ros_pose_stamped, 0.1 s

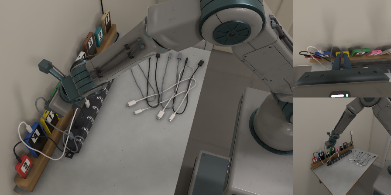R 691 153 185, 65 1 -76, 3 -100 1, 10. Base. Camera 281 528 891, 18 -55 -81, -95 -31 -1
pose: {position: {x: 0.6910, y: 0.1527, z: 0.1849}, orientation: {x: -0.937, y: -0.013, z: -0.349, w: 0.001}}
gripper: {position: 0.0099}
base: {forward: 0.0000, left: 0.0000, turn_left: 0.000}

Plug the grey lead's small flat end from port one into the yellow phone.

pose: {position: {x: 0.7060, y: 0.1525, z: 0.1695}, orientation: {x: -0.929, y: -0.010, z: -0.369, w: 0.003}}
gripper: {position: 0.0000}
base: {forward: -0.0001, left: 0.0000, turn_left: 0.000}
